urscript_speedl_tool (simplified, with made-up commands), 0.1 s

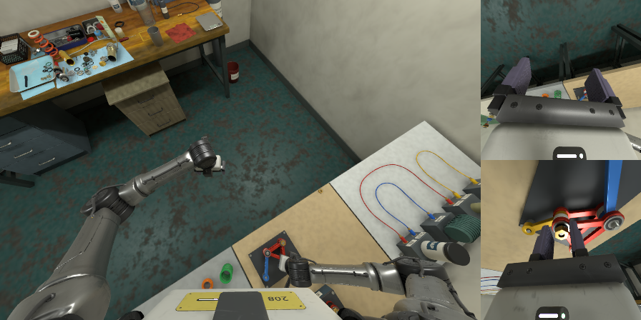R 209 847 -162, 0 100 0, -96 0 28, 29. L -124 662 215, 0 100 0, 100 0 1, 94. Base. Camera 928, 0 93 37, 100 0 0

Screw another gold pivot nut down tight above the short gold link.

right: speedl(in_tool([-0.001, -0.004, 0.000, 0.00, 0.00, -2.23]), a=5)
right: rq_move(176)
left: speedl(in_tool([0.000, 0.000, 0.000, 0.00, 0.00, 0.00]), a=5)
left: rq_move(0)
set_base([0.000, 0.000, 0.00])
